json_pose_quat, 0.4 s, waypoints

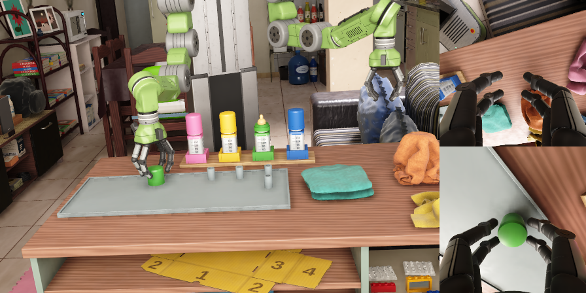R 452 -399 49, 0 0 -100, -46 89 0, 49, tips 19 -32 146, 18 33 146, -18 32 146, -18 -32 147. L 539 330 189, -1 0 -100, 62 79 0, 34, tips 18 25 146, 18 -25 146, -18 -24 146, -18 24 146. Base. Camera 2003 -631 594, -92 26 -30, 30 95 -8
{"right": {"position": [0.452, -0.399, 0.049], "rotation": [0.001, -0.234, 0.972, -0.001], "gripper": 0.049, "thumb": [0.019, -0.032, 0.146], "index": [0.018, 0.033, 0.146], "middle": [-0.018, 0.032, 0.146], "ring": [-0.018, -0.032, 0.147]}, "left": {"position": [0.539, 0.330, 0.189], "rotation": [0.003, -0.327, -0.945, 0.000], "gripper": 0.034, "thumb": [0.018, 0.025, 0.146], "index": [0.018, -0.025, 0.146], "middle": [-0.018, -0.024, 0.146], "ring": [-0.018, 0.024, 0.146]}, "base": [0.000, 0.000, 0.000]}

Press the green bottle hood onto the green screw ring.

{"right": {"position": [0.452, -0.399, 0.047], "rotation": [0.002, -0.234, 0.972, -0.001], "gripper": 0.036, "thumb": [0.019, -0.025, 0.146], "index": [0.018, 0.026, 0.146], "middle": [-0.018, 0.024, 0.146], "ring": [-0.018, -0.024, 0.147]}, "left": {"index": [0.018, -0.026, 0.146], "middle": [-0.018, -0.025, 0.146]}}
